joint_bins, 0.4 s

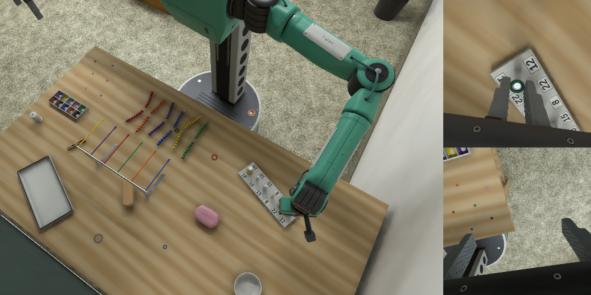R joints 101 79 -83 108 -82 107 -149, 480 -475 1080, 0 0 -100, 0 -100 0, 110. L joints 91 85 -104 83 -89 77 -151, 487 682 864, 0 0 -100, 52 -85 0, 18. Torso joints 599. Base. Camera 766 602 1794, -33 -24 -91, -59 81 0

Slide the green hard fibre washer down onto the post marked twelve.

128 128 128 128 128 128 128 255 127 128 128 128 128 127 128 20 128 128 128 128
